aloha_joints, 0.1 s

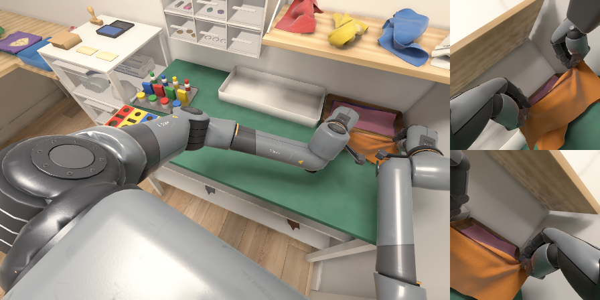R joints 16 14 -11 92 -10 -40 29, 709 -245 116, 52 -2 -85, 85 -4 52, 0, tips 16 47 120, 24 53 124, 6 55 126, -13 48 121. L joints 53 23 -74 82 -13 -59 90, 674 -76 114, 50 -7 -86, -86 12 -51, 0, tips 18 -47 119, 25 -59 124, 6 -57 123, -13 -54 121. Torso joints 587. Base. Camera 112 35 610, 48 29 -83, 52 -85 0
[0.918, 0.395, -1.283, 1.428, -0.225, -1.031, 1.571, 0.00, 0.018, -0.047, 0.119, 0.025, -0.059, 0.124, 0.006, -0.057, 0.123, -0.013, -0.054, 0.121, 0.272, 0.242, -0.184, 1.605, -0.173, -0.690, 0.498, 0.00, 0.016, 0.047, 0.120, 0.024, 0.053, 0.124, 0.006, 0.055, 0.126, -0.013, 0.048, 0.121, 0.587, 0.000, 0.000, 0.000]

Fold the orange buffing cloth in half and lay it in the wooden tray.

[0.916, 0.400, -1.282, 1.427, -0.224, -1.023, 1.572, 0.00, 0.022, -0.070, 0.106, 0.023, -0.039, 0.115, 0.006, -0.049, 0.119, -0.013, -0.054, 0.121, 0.279, 0.237, -0.185, 1.596, -0.180, -0.691, 0.500, 0.00, 0.022, 0.072, 0.106, 0.023, 0.034, 0.115, 0.006, 0.043, 0.119, -0.013, 0.048, 0.121, 0.587, 0.004, 0.000, -0.010]
